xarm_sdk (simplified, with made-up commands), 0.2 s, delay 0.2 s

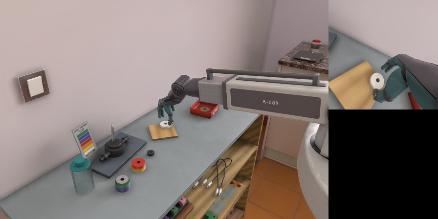R 647 -285 907, -1 0 -100, 73 -68 0, 60, tips 15 11 122, 24 85 123, 7 85 123, -8 31 78, -18 32 70. Base. Camera 328 713 1535, 27 -83 -48, -95 -31 -1
arm.set_servo_cartesian([647.4, -284.7, 906.9, -179.9, 0.4, 47.3])
arm.set_gripper_position(544)
arm.move_thumb(15.4, 10.7, 121.9)
arm.move_index(23.8, 85.1, 123.0)
arm.move_middle(6.6, 85.3, 122.9)
arm.move_ring(-8.4, 31.4, 78.4)
arm.move_little(-18.3, 32.2, 70.4)
base.move(0.0, 0.0, 0.0)

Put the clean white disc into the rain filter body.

arm.set_servo_cartesian([648.1, -283.9, 902.2, -180.1, 0.5, 47.6])
arm.set_gripper_position(545)
arm.move_thumb(15.5, 10.4, 121.9)
arm.move_index(23.8, 85.2, 123.0)
arm.move_middle(6.5, 85.1, 122.9)
arm.move_ring(-8.4, 31.2, 78.0)
arm.move_little(-17.5, 31.8, 69.9)
base.move(0.1, 0.1, 0.0)
